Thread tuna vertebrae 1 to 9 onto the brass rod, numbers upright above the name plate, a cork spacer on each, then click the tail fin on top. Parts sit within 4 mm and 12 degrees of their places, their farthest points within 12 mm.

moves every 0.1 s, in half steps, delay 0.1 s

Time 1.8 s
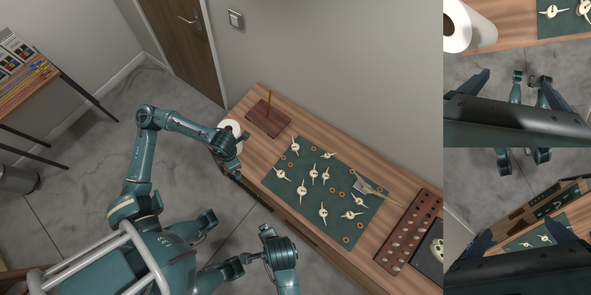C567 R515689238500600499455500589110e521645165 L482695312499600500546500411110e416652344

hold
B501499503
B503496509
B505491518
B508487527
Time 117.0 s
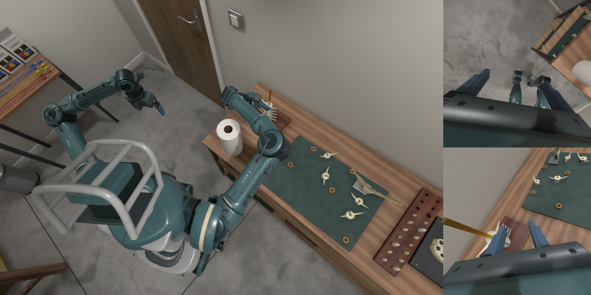C567 R530712367574567491487500401047e526654307 L393695378500600499595500470110e323652354

R579536442498504501500e552514441
R580542450498506501500e547526445
R580546458
R582550464500504500500
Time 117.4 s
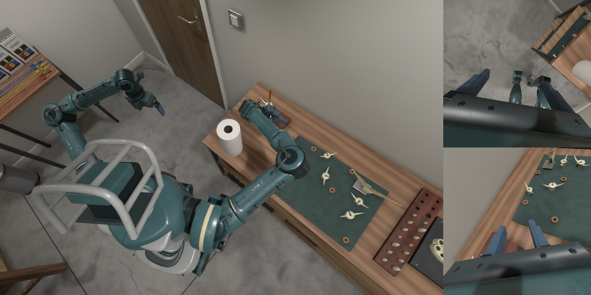C567 R547720354573567488484500401047e536659295 L393695378500600499595500470110e323652354

R584552470500504500500
R585552471500504500500
R582552474e522538465
R577548474502502499500e518536470
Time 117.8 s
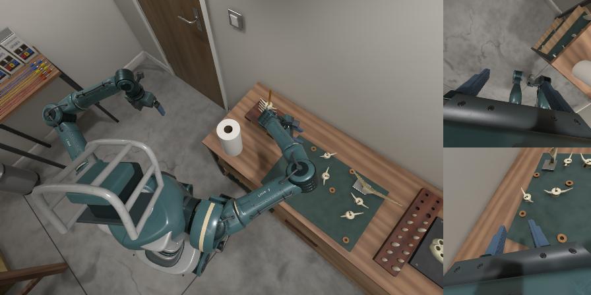C567 R566732347573567486481500402047e541667287 L393695378500600499595500470110e323652354

R567542477502504499500e512530479
R546528485e506516488
R526516491
R510506497
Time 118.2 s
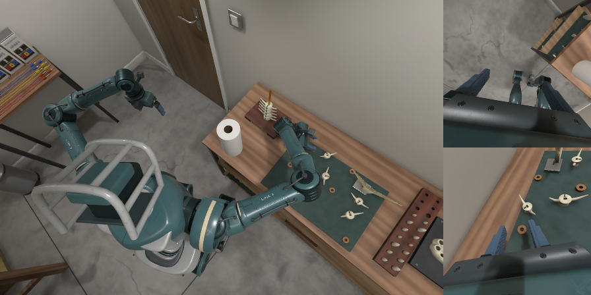C567 R579740343573567484479500402047e543671284 L393695378500600499595500470110e323652354

hold
hold
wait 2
R502510496501500502490
R504522492
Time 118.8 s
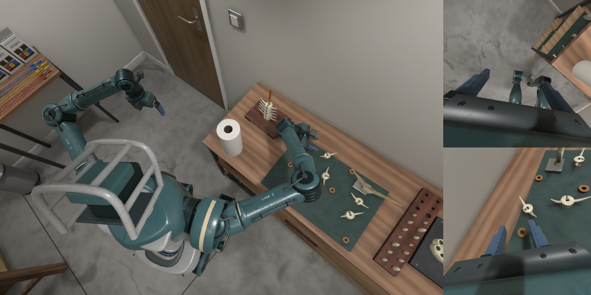C567 R579740343573567485479500402047e543671283 L393695378500600499595500470110e323652354

R504536492
R503540493
R500532497e501524504
R500520500e501524504
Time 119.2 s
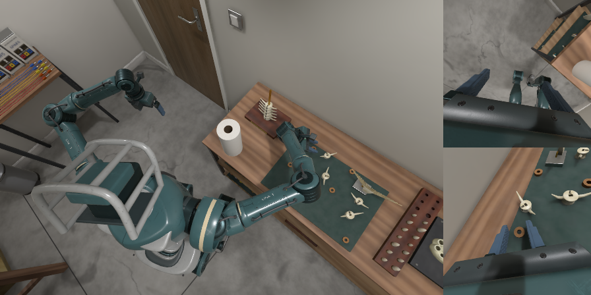C567 R580748341572567485479500402037e543675284 L393695378500600499595500470110e323652355

R500510500
hold
R500500500500500500500
R500500500
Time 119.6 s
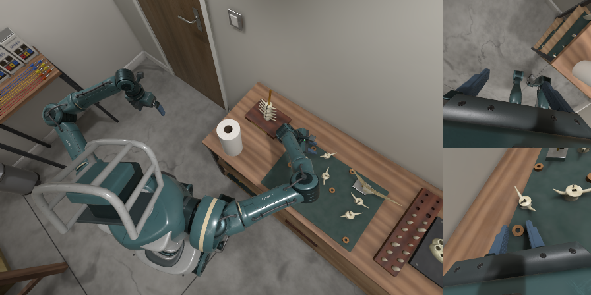C567 R580750341572567485479500402037e543677284 L393695378500600499595500470110e323652354

hold
hold
R500500500500500500482
hold
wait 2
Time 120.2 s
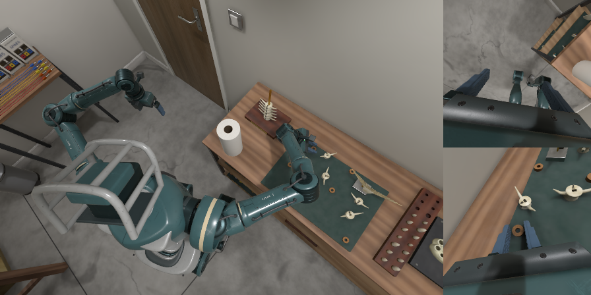C567 R580750341572567485479500402023e543677284 L393695378500600499595500470110e323652354

hold
hold
R500500500500500500495
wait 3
R500492500
R500480500
R496460505
